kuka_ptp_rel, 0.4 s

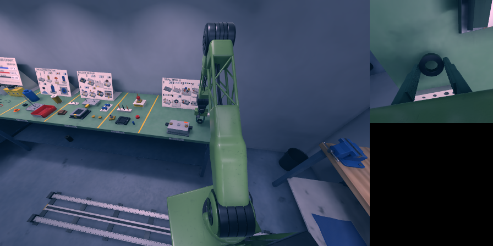R joints 12 50 115 0 14 10, 771 -149 44, 1 0 -100, 38 92 0, 53. Torso joints 816. Base. Camera 19 175 858, 67 -16 -72, -23 -97 0

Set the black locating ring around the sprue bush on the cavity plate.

PTP_REL {A1 -4.57, A2 -5.83, A3 1.94, A4 -0.12, A5 3.95, A6 4.69}
GRIP(43.7)
